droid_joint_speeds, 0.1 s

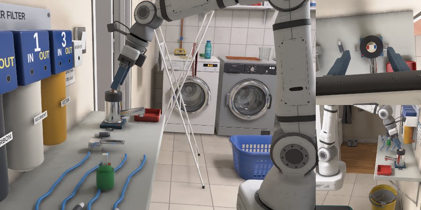R joints 23 4 102 10 52 -24, 550 -171 141, 41 -2 -91, -6 -100 -1, 75. Torso joints 302. Camera 424 739 311, 0 -97 -25, -100 -1 3

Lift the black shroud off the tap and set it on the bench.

[-0.02, 0.15, 0.10, 0.05, -0.24, 0.02, 0.32, 0.000]
